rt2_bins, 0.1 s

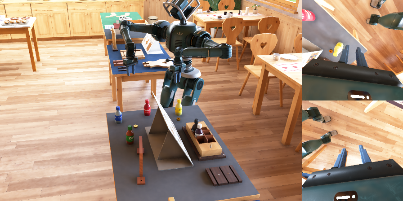R 480 -85 1032, 0 1 -100, 100 0 0, 38. L 349 271 1058, 0 0 -100, -100 0 0, 22. Base. Camera 1735 1548 1904, -59 -66 -47, -75 66 1

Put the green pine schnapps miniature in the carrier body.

0 128 128 128 128 128 128 166 128 128 128 128 128 128 204 135 126 131
